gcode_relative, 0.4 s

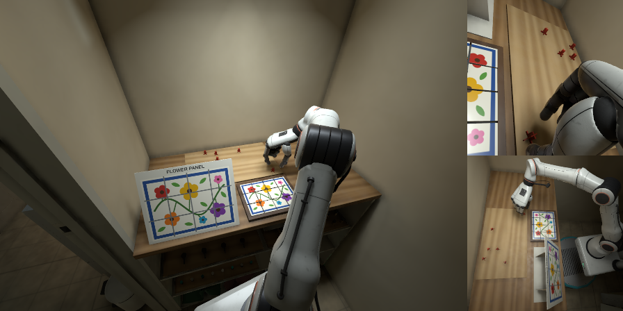R 568 -334 932, 0 0 -100, 65 76 0, 27, tips 21 30 177, 22 95 178, 9 62 106, -14 57 94, -30 55 85. Base. Camera 22 121 1517, 72 -30 -62, -39 -92 0

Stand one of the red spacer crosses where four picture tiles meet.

G91 G1 X5.7 Y-2.4 Z-11.4 A0.0 B-0.1 C4.5 S5.1
M100 (thumb) 0.5 12.1 -0.9
M100 (index) 0.8 -7.4 -0.8
